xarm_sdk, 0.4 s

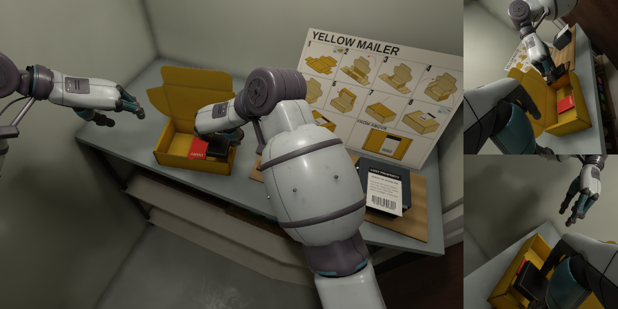R 733 -80 972, 31 1 -95, 4 100 3, 32, tips 22 22 153, 22 92 155, 9 56 79. L 724 158 1032, 38 -4 -93, -30 94 -16, 38, tips 21 -18 153, 21 -98 155, 8 -54 93. Base. Camera 337 -177 1463, 58 9 -81, 14 -99 -1
right.set_servo_cartesian([733.4, -79.9, 972.4, 178.3, 18.0, 177.0])
right.set_gripper_position(230)
right.move_thumb(21.7, 21.5, 153.0)
right.move_index(21.6, 92.1, 154.6)
right.move_middle(8.8, 56.2, 79.1)
left.set_servo_cartesian([723.8, 158.1, 1031.6, -170.2, 20.1, -158.7])
left.set_gripper_position(270)
left.move_thumb(21.3, -18.0, 153.4)
left.move_index(21.5, -98.0, 155.1)
left.move_middle(8.4, -54.4, 93.1)
base.move(0.0, 0.0, 0.0)

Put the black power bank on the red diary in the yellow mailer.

right.set_servo_cartesian([757.5, -1.9, 965.8, 178.2, 18.1, 177.0])
right.set_gripper_position(120)
right.move_thumb(22.6, 38.2, 150.1)
right.move_index(23.6, 76.1, 151.6)
right.move_middle(8.8, 56.2, 79.0)
left.set_servo_cartesian([723.9, 158.3, 1031.9, -170.1, 20.1, -158.7])
left.set_gripper_position(272)
left.move_thumb(21.4, -17.7, 153.4)
left.move_index(21.4, -98.2, 155.1)
left.move_middle(8.4, -54.4, 93.0)
base.move(-0.1, 0.0, 0.0)
